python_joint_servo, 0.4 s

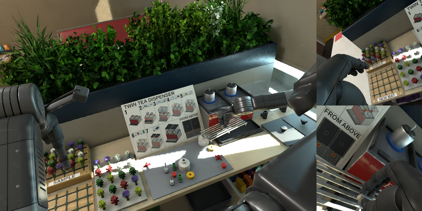R joints 70 53 -85 108 35 -71 78, 518 -247 921, 6 -1 -100, 97 -22 7, 1, tips 13 36 124, 23 50 125, 6 54 125, -10 43 56, -22 41 51. L joints 9 113 22 93 110 -81 12, 378 463 1313, 0 0 -100, -100 0 0, 96, tips 15 12 123, 21 -106 124, 4 -106 125, -13 -107 122, -28 -104 102. Torso joints 343. Base. Camera -88 405 1670, 74 -36 -56, -51 -85 -13
right.servo_j([1.220, 0.922, -1.478, 1.883, 0.604, -1.236, 1.359])
right.gripper.move(0.001)
right.move_thumb(0.013, 0.036, 0.124)
right.move_index(0.023, 0.050, 0.125)
right.move_middle(0.006, 0.054, 0.125)
right.move_ring(-0.010, 0.043, 0.056)
right.move_little(-0.022, 0.041, 0.051)
left.servo_j([0.164, 1.977, 0.385, 1.630, 1.923, -1.415, 0.207])
left.gripper.move(0.096)
left.move_thumb(0.015, 0.012, 0.123)
left.move_index(0.021, -0.106, 0.124)
left.move_middle(0.004, -0.106, 0.125)
left.move_ring(-0.013, -0.107, 0.122)
left.move_little(-0.028, -0.104, 0.102)
torso.move(0.343)
base.move(0.000, 0.000, 0.000)

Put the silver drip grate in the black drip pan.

right.servo_j([1.156, 1.091, -1.495, 1.809, 0.610, -1.007, 1.269])
right.gripper.move(0.000)
right.move_thumb(0.016, 0.050, 0.120)
right.move_index(0.021, 0.043, 0.122)
right.move_middle(0.006, 0.048, 0.123)
right.move_ring(-0.010, 0.043, 0.055)
right.move_little(-0.021, 0.041, 0.051)
left.servo_j([0.163, 1.977, 0.385, 1.631, 1.922, -1.414, 0.207])
